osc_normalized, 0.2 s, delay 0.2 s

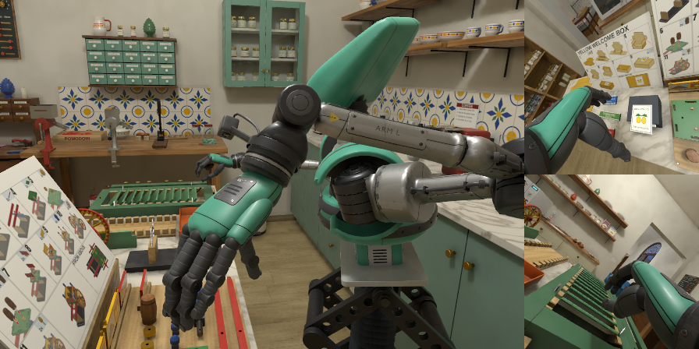R 612 -436 976, 67 27 -70, 62 32 72, 15, tips 15 32 125, 24 61 125, 6 62 125, -10 41 66, -22 39 59. L 233 570 1129, 1 0 -100, -57 -82 0, 96, tips 15 12 123, 21 -106 124, 4 -106 125, -13 -107 122, -28 -104 102. Base. Camera 115 939 1366, 17 -95 -25, -98 -18 2

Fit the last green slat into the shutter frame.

[0.000, 0.000, 0.000, 0.000, 0.000, 0.000, 0.69, 0.000, 0.000, 0.000, 0.000, 0.000, 0.000, 0.000, 0.000, 0.000, 0.000, 0.000, 0.000, 0.000, 0.000, 0.000, 0.002, -0.002, 0.001, 0.000, 0.000, 0.000, -1.00, 0.000, 0.000, 0.000, 0.000, 0.000, 0.000, 0.000, 0.000, 0.000, 0.000, 0.000, 0.000, 0.000, 0.000, 0.000, 0.174, -0.194, 0.151]
